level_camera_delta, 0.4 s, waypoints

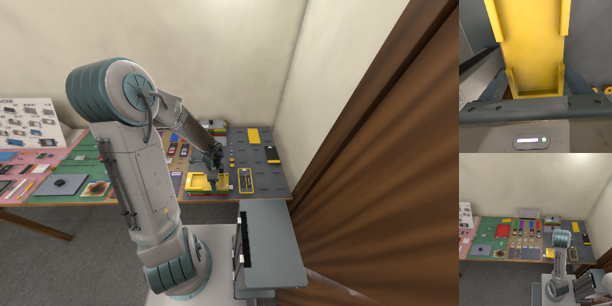R -71 634 404, 0 100 0, -2 0 100, 91. Base. Head -91 47. Camera 704, 0 74 68, 100 0 0

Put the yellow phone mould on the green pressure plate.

R500504500500500500492 E500500
